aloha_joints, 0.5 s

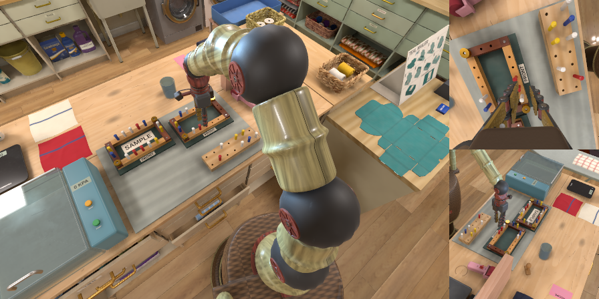R joints -13 16 29 84 0 49 94, 619 138 128, 1 1 -100, -99 -15 -1, 26. Torso joints 246. Camera 44 178 841, 49 -12 -86, -22 -97 0
[-0.227, 0.280, 0.513, 1.469, 0.005, 0.863, 1.645, 0.20, 0.246]

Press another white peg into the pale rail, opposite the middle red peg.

[-0.170, 0.056, 0.605, 1.740, 0.005, 0.735, 1.589, 0.20, 0.246]
